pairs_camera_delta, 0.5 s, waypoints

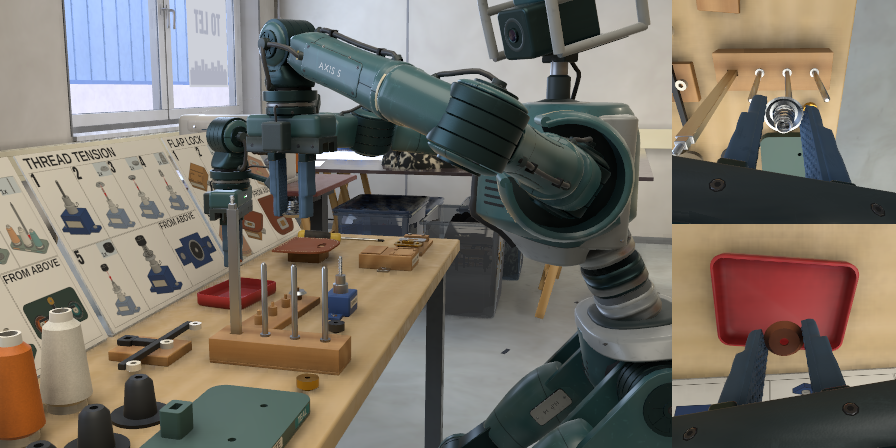R -177 58 1309, 1 98 17, -13 17 -98, 29. L -56 -22 997, 2 98 17, 87 7 -49, 29. Base. Camera 358, -1 -98 -17

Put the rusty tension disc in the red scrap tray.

R: position x=+2 y=+8 z=+0 rotation rx=+0.0 ry=+0.0 rz=+0.2 grip=-29 | L: position x=+0 y=+0 z=+0 rotation rx=+0.0 ry=+0.0 rz=+0.0 grip=-29 | base forward=+0 left=+0 turn_left=+0.0
